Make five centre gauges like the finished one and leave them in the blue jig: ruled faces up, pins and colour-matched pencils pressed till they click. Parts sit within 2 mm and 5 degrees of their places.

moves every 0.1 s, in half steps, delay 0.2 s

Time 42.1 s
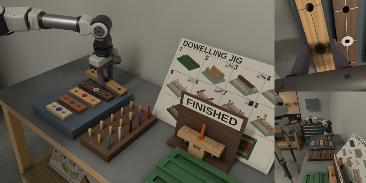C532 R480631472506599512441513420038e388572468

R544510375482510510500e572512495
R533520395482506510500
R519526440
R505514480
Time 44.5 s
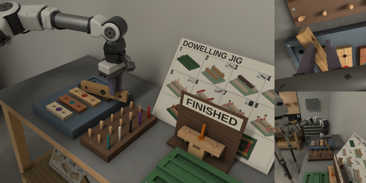C532 R489625446502600503437504422020e399570466

R469496526497472503500
R465500530496470501500
R466500531496472501500
R471500527497476503500
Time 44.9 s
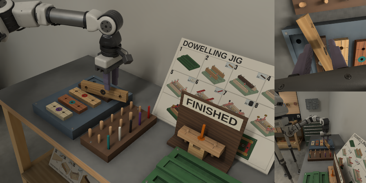C532 R483622451501600502450502413037e393569466

R482500516499484501500
R490502507
R497500503500498500500
R500500500
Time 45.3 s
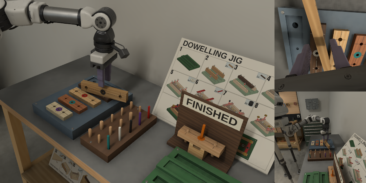C532 R478622456500600500463500407037e388569466

hold
hold
R501514501
R503530500500502500500
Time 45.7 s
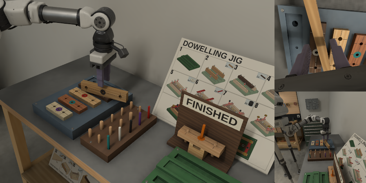C532 R478623456500600500464500407037e388569466

R501534499
R501526499
R500514500
R500506500
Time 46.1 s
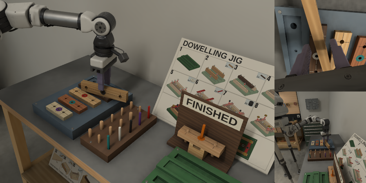C532 R478628456500600500463500407037e389571467

hold
R500500500500500500462
hold
hold
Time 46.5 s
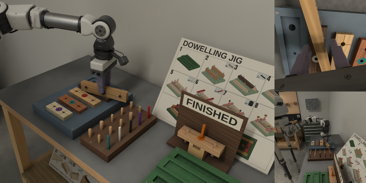C532 R478629456500600500463500407037e389572467

hold
hold
hold
hold
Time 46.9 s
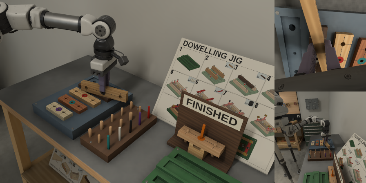C532 R478629456500600500463500407018e389572467

hold
R500490500
R497482503
R479482513499500501500
R456490525494500503500
R441496532483502506500
R431498536473506513500
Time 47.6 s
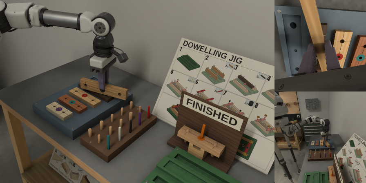C532 R475626457499600499463499407018e384571467

R420500542470506516500
R410502546470506516500
R403502551472506514500e449508495
R402500552470506513500e456492491
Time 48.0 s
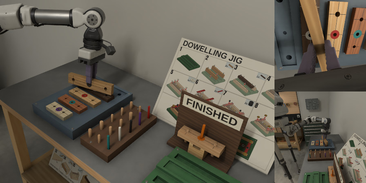C532 R460626465491598482461479410018e374576468

R404500552472506514500e465482488
R404498552472506514500e472484489
R404498552472504514500e483484492
R409500551472504514500e493484493
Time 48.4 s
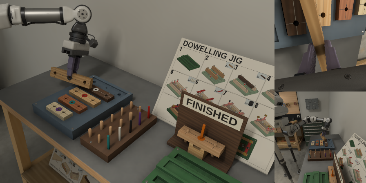C532 R440626476480591462460458419018e366574466

R421510543473506513500e506486497
R437522533478506512500e513496501
R456540525487504507500e509510506
R473552516496502504500e504512504
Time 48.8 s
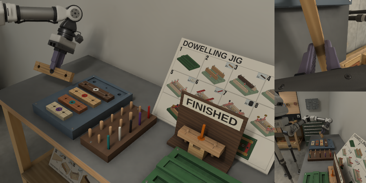C532 R421628486471579446462439431018e366572465

R487556507e506504503
R496550501e506506503
R500532500e503508503
R500514500
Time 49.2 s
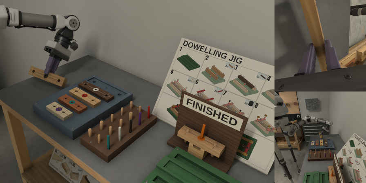C532 R416638489468576444463435433018e367574466

R501506501
R500506500
hold
hold
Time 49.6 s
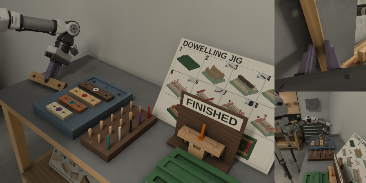C532 R416642489468576444463435433018e367575466

hold
R500500500500500500534
hold
hold
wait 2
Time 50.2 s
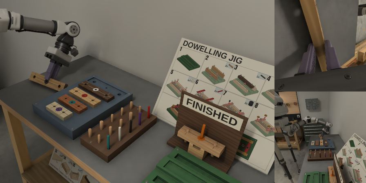C532 R416642489468576444463436433018e367575466

hold
hold
hold
R500500500507500496500
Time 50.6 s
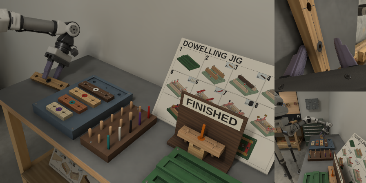C532 R416642489468576444463435433052e367575466

R501504501520500488500
R501508501531500483500
R501510501534500480500
R501510501534500480500
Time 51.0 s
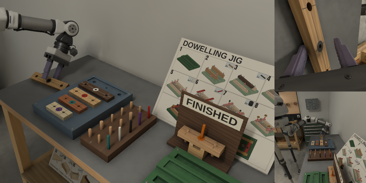C532 R416643489472583451460444428052e362572464

R501510504532498481500e439494474
R501508504532498481500e436512477
R503508506534500480500e433524477
R503508506535500481500e440518475
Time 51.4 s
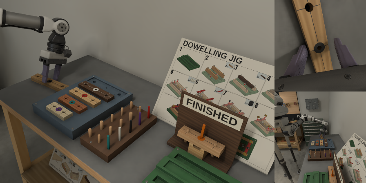C532 R417645490485595473454469417052e349570459

R504508504535500481500
R503504503525500486500
R501500501511500491500
hold
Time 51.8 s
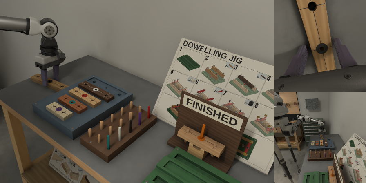C532 R417646491498600497452496413052e338572453

hold
hold
R497502497500502500500
R494502497500504500460
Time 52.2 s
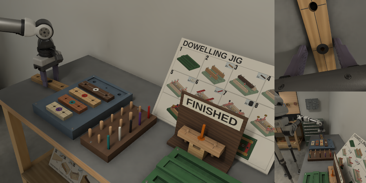C532 R417646491500600500452500413052e337572453

R494500497500504500460
R499500499500502500460
hold
R500500500500500500461
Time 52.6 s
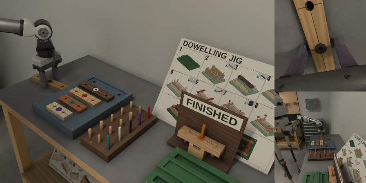C532 R416646490500600500450500414039e336572452

hold
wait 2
R500476500
R504452499
R518432496e507498504
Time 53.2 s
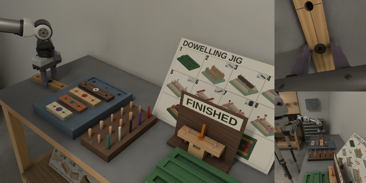C532 R417645490500600500450500414037e336571452

R538430493e521502515
R566450487499504501500e550494529
R587476479497508506500
R599492476497510506500
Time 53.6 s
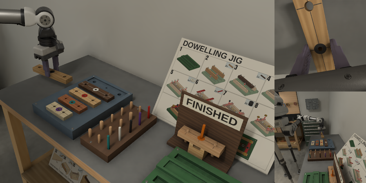C532 R424632489500600499449499414037e341569454

R600500478497508503500
R600502478497508503500
R600502478497506503500
R600500478499506501500
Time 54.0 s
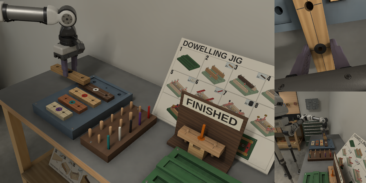C532 R445631484496600497444495418037e360569463

R599500479499508501500
R596502479497508503500
R590506479497508503500
R572514484
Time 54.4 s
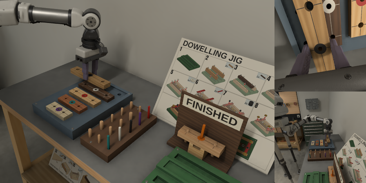C532 R466631479494600495440493421037e381570467

R551520488500502500500
R527516493
R510508498
R501502501
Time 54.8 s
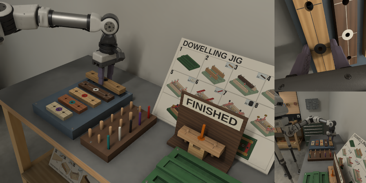C532 R478635477493600495438491422037e393573467

hold
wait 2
R497502500
R496504499
R497506500
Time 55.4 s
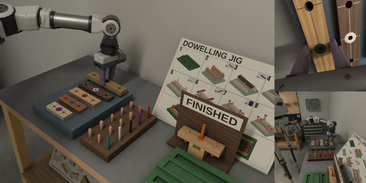C532 R478635477493600495438492422037e392573467

R500506500
R503504500
R504502499
R503504500507500493500
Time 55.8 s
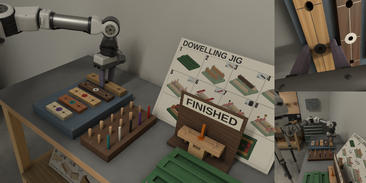C532 R478637477493600495438492422037e392573468

R500508500511500486500
R497510500508500489500
R499508499
R499506499
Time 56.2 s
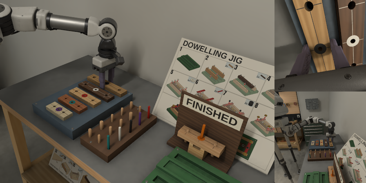C532 R478638477500600500437500422037e388573468

hold
hold
R499504499500500500510
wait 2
R499504499499500501500
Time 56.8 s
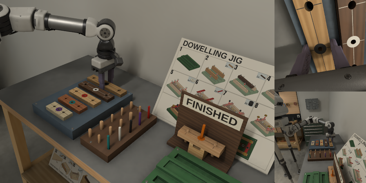C532 R478638477500600500437501422037e388573468

hold
hold
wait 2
R500486500
R503472497
